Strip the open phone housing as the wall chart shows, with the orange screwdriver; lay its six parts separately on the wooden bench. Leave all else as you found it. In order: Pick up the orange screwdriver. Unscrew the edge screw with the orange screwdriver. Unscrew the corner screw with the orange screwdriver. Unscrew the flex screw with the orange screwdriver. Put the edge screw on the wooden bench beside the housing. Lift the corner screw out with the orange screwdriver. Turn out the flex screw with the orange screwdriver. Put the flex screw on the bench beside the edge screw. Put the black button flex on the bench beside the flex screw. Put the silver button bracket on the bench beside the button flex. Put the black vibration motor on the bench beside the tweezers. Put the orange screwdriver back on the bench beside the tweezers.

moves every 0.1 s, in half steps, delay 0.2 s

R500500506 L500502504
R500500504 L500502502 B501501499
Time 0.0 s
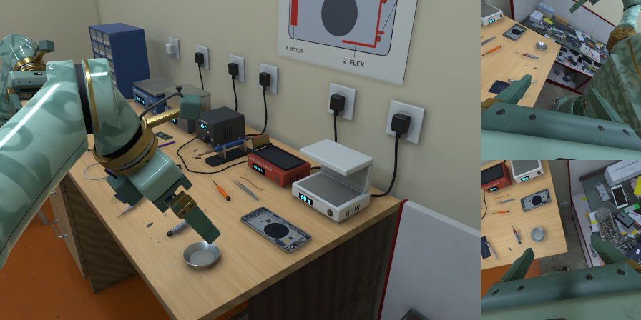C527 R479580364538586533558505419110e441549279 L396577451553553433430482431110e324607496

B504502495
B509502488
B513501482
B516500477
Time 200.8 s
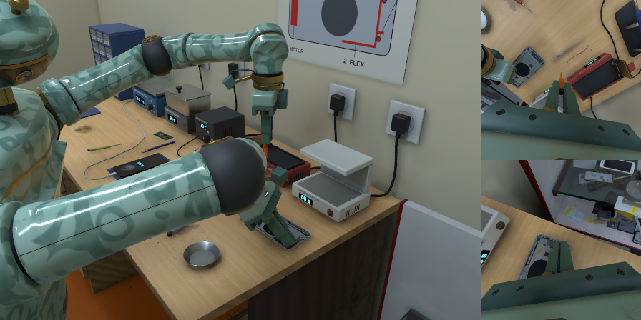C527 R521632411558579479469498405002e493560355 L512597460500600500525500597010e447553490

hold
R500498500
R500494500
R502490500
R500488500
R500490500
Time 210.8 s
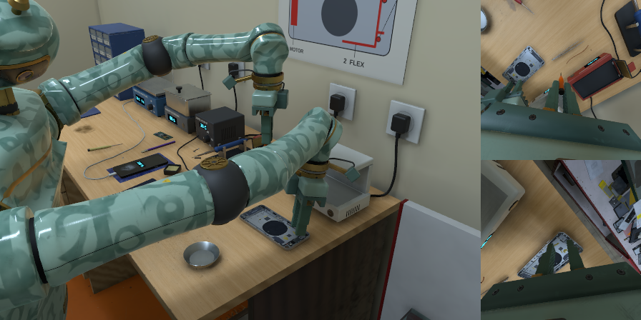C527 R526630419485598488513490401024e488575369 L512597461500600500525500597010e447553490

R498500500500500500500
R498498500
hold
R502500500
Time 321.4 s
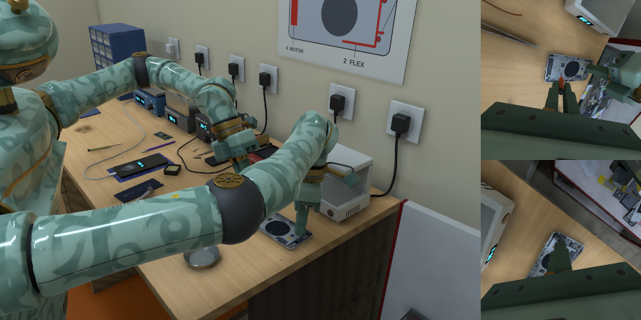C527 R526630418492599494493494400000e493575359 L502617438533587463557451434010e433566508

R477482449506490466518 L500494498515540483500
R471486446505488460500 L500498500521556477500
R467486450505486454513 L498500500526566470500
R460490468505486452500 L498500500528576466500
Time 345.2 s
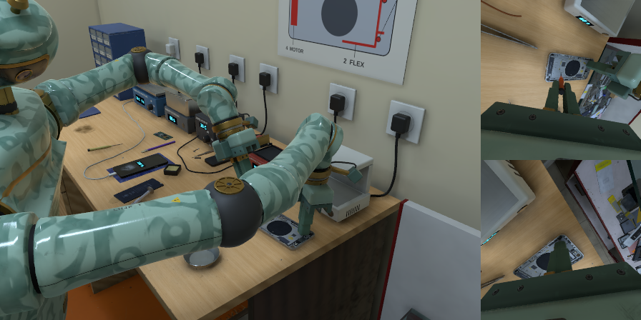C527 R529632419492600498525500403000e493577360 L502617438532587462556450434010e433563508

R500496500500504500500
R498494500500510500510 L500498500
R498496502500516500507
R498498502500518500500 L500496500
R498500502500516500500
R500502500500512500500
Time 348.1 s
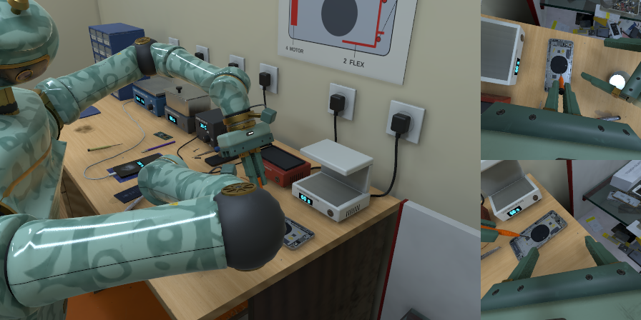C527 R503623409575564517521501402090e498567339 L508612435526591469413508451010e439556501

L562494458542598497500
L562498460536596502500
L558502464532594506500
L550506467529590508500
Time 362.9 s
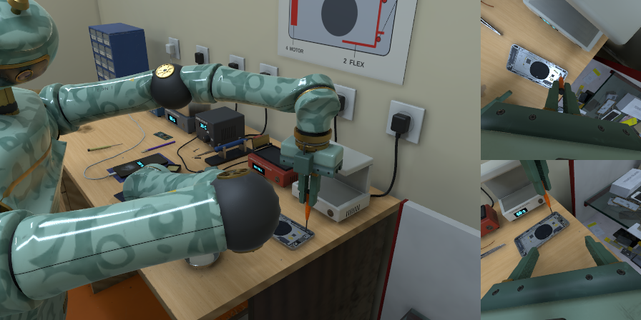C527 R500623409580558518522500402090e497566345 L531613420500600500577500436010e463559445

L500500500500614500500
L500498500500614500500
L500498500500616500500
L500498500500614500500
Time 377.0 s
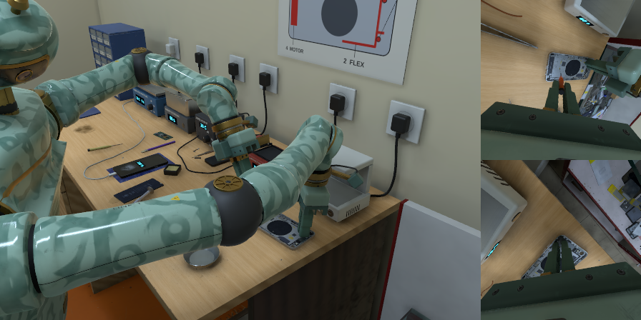C527 R529633420492600499508499400005e493577360 L502617438532587463557451434010e433563508

hold
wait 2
R500502500500498500509
hold
R500502500500500500500
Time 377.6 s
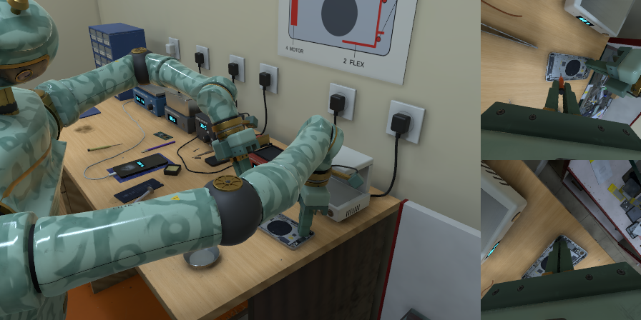C527 R529633420491600499508500400002e493577361 L502617438532587463557451434010e433563508

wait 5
R500500500
R500498500
R500496500
hold
R498496500
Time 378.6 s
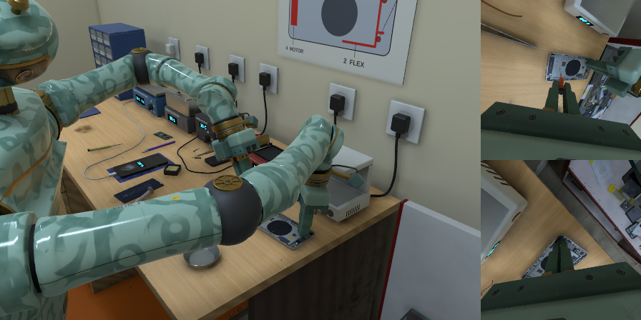C527 R529633420491600499508500400002e493577361 L502617438532587463557451434010e433563508

R498496500
R500496498
R500496498
R500498500
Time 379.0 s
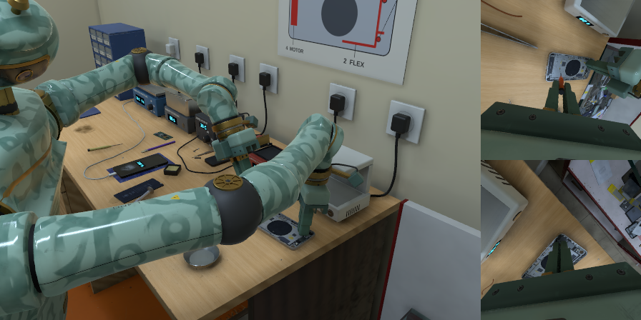C527 R529632420491600499508500400002e493577361 L502617438532587463557451434010e433563508

hold
hold
hold
R496492496
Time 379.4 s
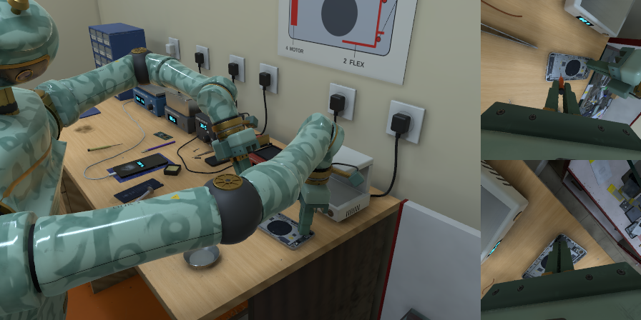C527 R529632420491600499508500400002e493577361 L502617438532587463557451434010e433563508

R492484493
R481486479
R468496466500500502500
R459500456500500504500
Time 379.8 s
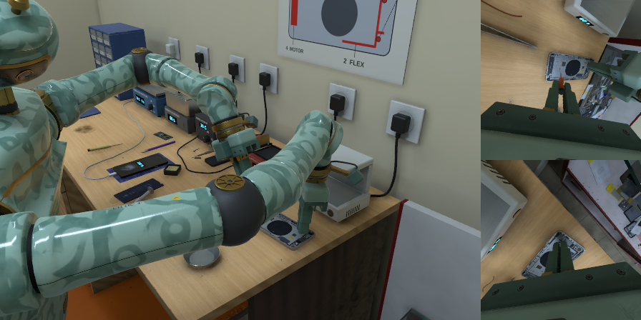C527 R528630419491600499508500400002e493576359 L502617438532587463557451434010e433563508

R455500455
R455500457498500506500e510490437
R457500457
R457500457
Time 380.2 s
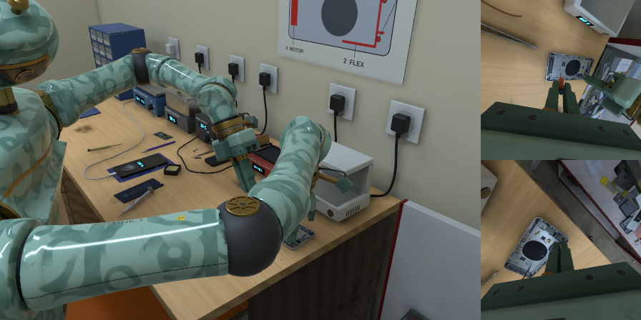C527 R519629410491600499508500400002e497575345 L502617438532587463557451434010e433563508

R457500455500500504500
R457500457
R461502460498500504500
R474510476498500504500
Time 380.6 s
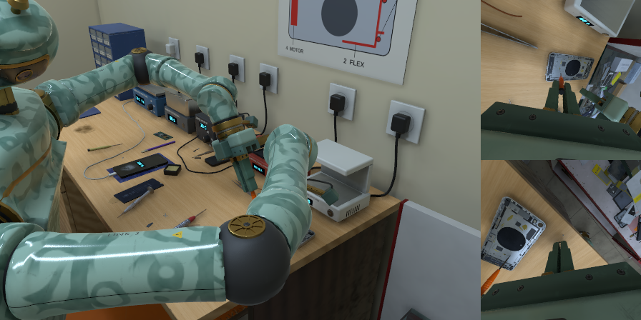C527 R511629401488599499508500400002e499574333 L502617438532587463557451434010e433563508

R489516489
R498512496
hold
R500500500
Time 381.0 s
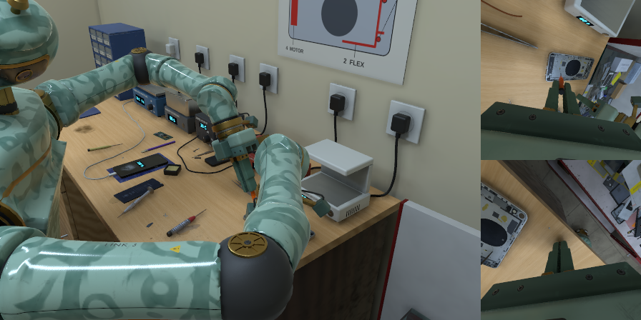C527 R506632397486599499508500400002e499575327 L502617438532587463557451434010e433563508

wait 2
R500502500
R500504500
R500506500
R500506500
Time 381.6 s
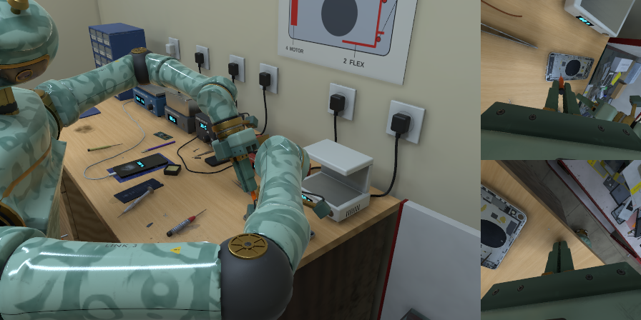C527 R506632397486599499508500400002e499575326 L502617438532587463557451434010e433563508

R498506500
R500500500
hold
hold
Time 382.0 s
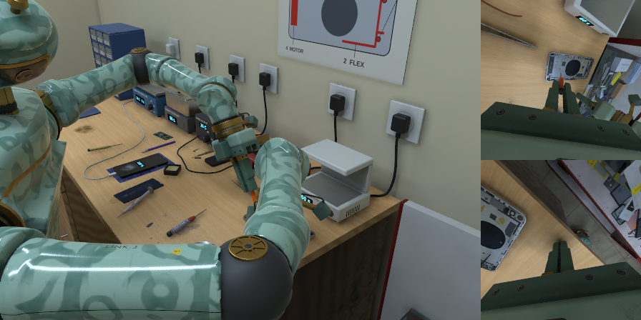C527 R507633397487599499508500400002e499576327 L502617438532587463557451434010e433563508

R498500500
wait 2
R500500500500500500510
R498500500500500500508
hold
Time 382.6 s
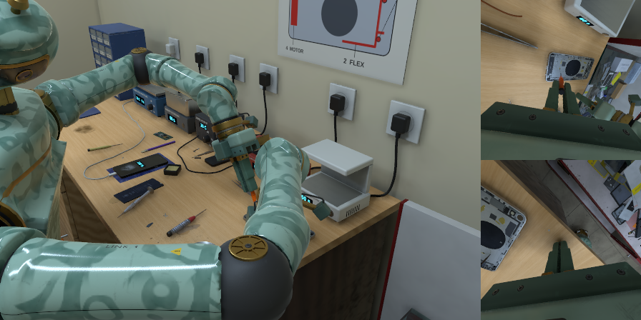C527 R507633397486599499508500400002e499576327 L502617438532587463557451434010e433563508

hold
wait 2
R500488500 L502494502500500502500
R502478502502498498503 L504490504
R513478513507490484500 L510486505500500506500
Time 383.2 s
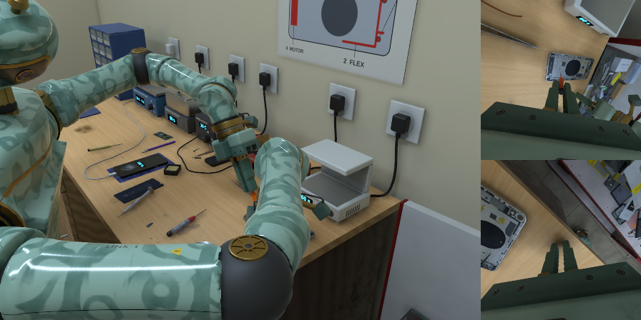C527 R506633397487599499508500400010e499576327 L502617438532587463557451434010e433563508

R526484526514482467500 L515488509500502508500
R532486536517478459500 L519490513501502510500
R532486538517476457505 L519492515501502512500
R531486540519476457500 L521494513501502512500
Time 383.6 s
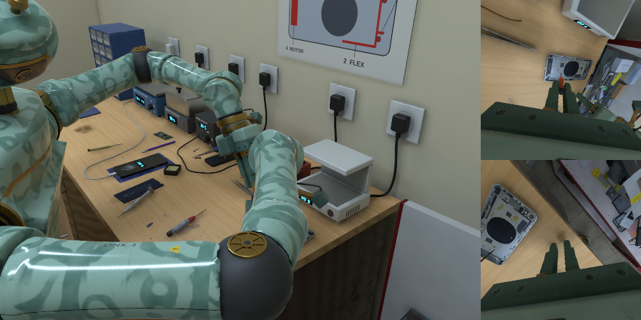C527 R509629399498600503515503401013e499575326 L504615439528589463558454433010e434562507

R531486540519476457503 L521498513501500512500
R531488540519476455500 L519502513501500510500
R527494540519476455500 L517504511500502508500
R523498543519476457500 L512506507500502506500
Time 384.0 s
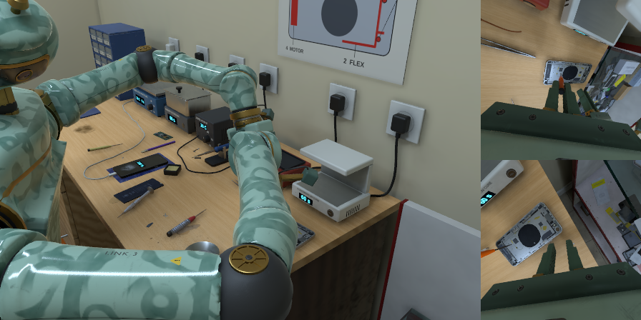C527 R516626408526595518533508406021e499578325 L509614442520591463561459432010e438561503

R523502545519476457504 L508508503500500504500
R521502545519474455500
R517502545519474455500
R515504543517476457500
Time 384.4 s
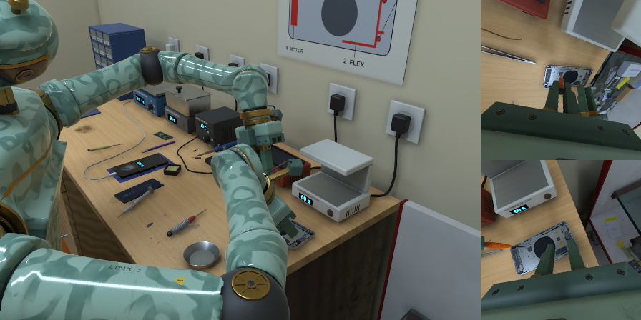C527 R521626416549579536551507414025e498586324 L511615444515592463563462432010e441562501

R517508541516478461500
R516512531510486475500
R513516519
R506512508
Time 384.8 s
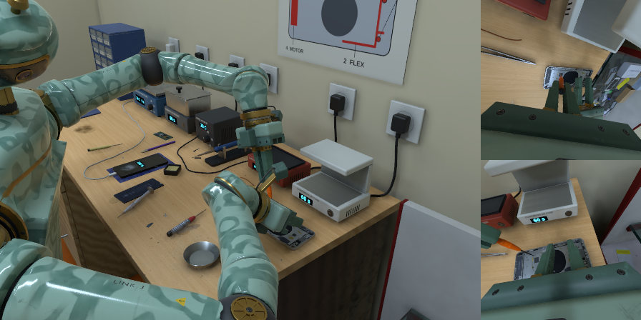C527 R525627425562557553566498425025e496595324 L512615444515592463563462432010e441562501

hold
hold
hold
hold
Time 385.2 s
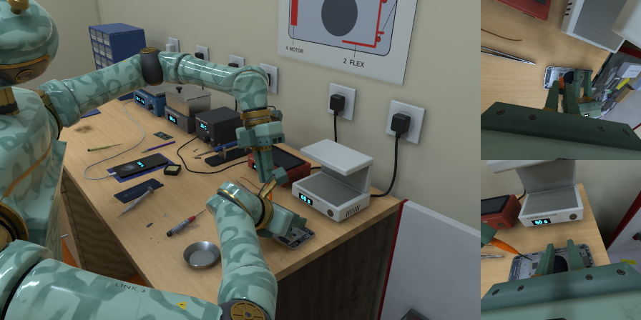C527 R527629428563553556568497426025e495597325 L512615444515592463563462432010e441562501

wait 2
R500500500500500500503
hold
R500500502
R502500504
R502502504
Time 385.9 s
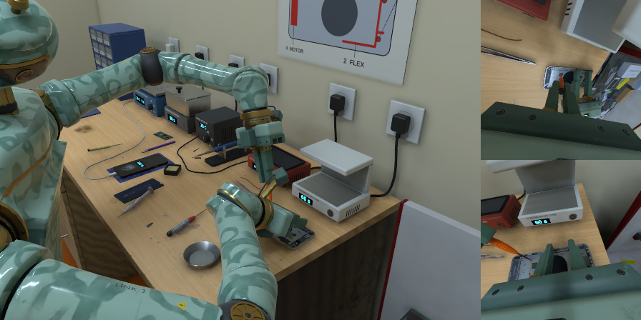C527 R527629428563553556567497426028e495597325 L512615444515592463563462432010e441562501

R500504502
R500506500
R500506498
R500508498
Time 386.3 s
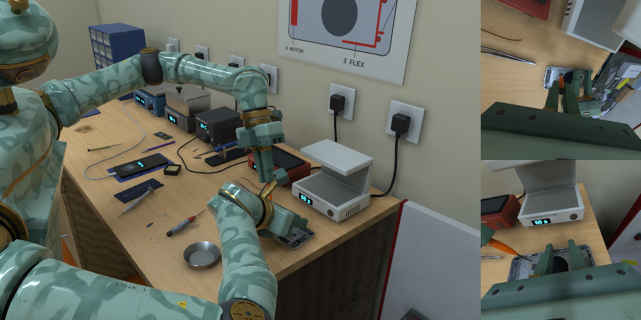C527 R527630429563553556568497426028e495597325 L512615444515592463563462432010e441562501

R500508500
R500510500
R500500500500500500500
hold
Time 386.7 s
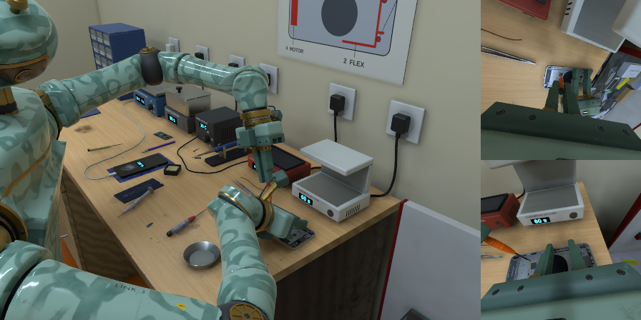C527 R527630428563553556568497426028e495598325 L511615444515592463563462432010e441562501

hold
hold
hold
hold
hold
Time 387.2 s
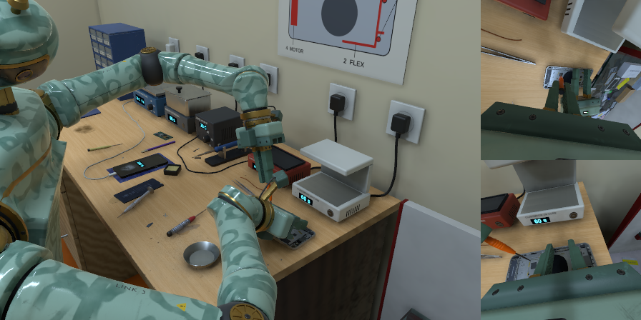C527 R527630428563553556568497426028e495598325 L512615444515592463563462432010e441562501

hold
hold
R500502500
R500504500
R500506500
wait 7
R500506498498500500472
hold
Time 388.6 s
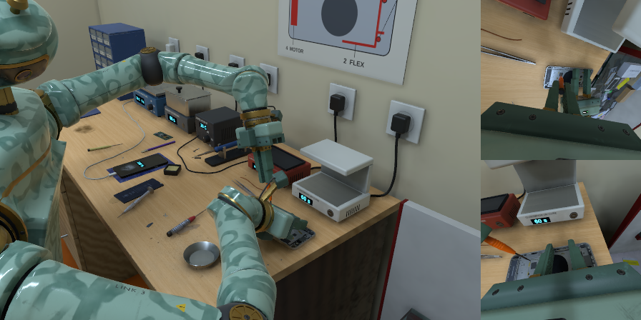C527 R527631429564552557568498426028e495598325 L511615444515592463563462432010e441562501

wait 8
R500500500500500500500
hold
hold
hold
R500500500500500500510
R500500500500500500503
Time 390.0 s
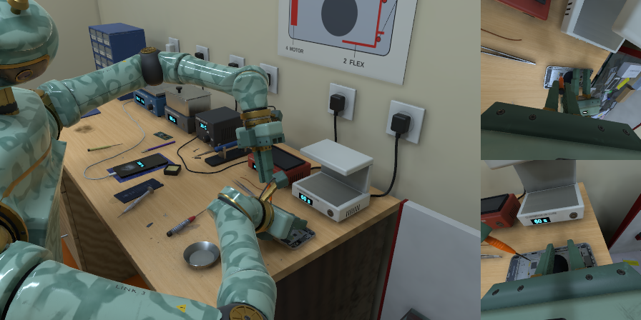C527 R527630428564552557568498426026e495598325 L511615444515592463563462432010e441562501

hold
hold
R500498500498500502500
R500498498500500502500
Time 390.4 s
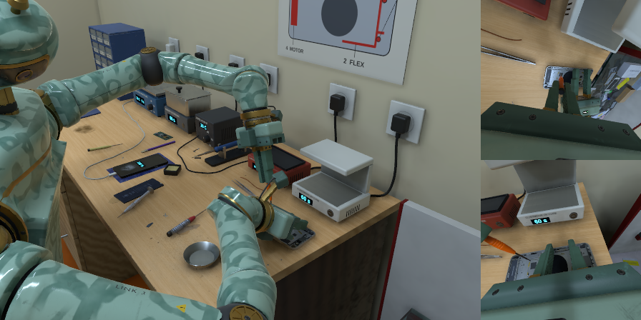C527 R527630428564552557568498426029e495598325 L512615444515592463563462432010e441562501

R502500498502500502500
R500504498
R500504500
R498506500
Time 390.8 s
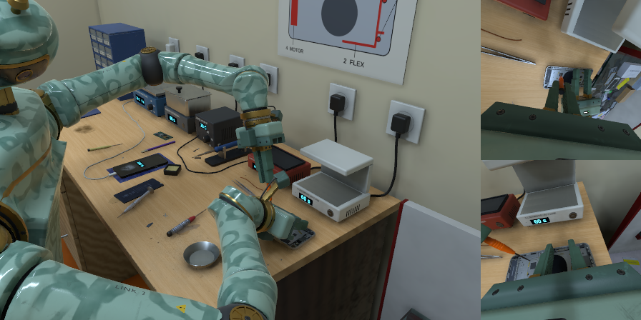C527 R528630428563553557568499426029e495598324 L512615444515592463563462432010e441562501

R500508500
hold
hold
hold
hold
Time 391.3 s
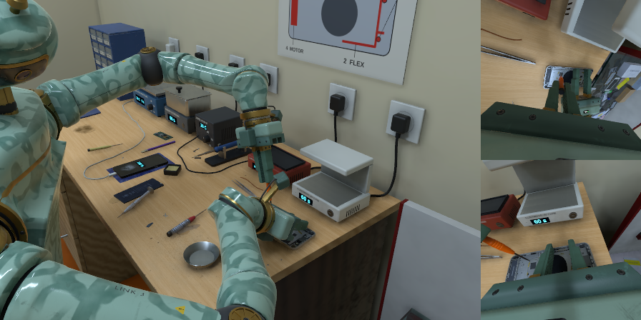C527 R528631428563552558568499426029e495599324 L511615444515592463563462432010e441562501

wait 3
R500506498500500504500
hold
R500508500
hold
hold
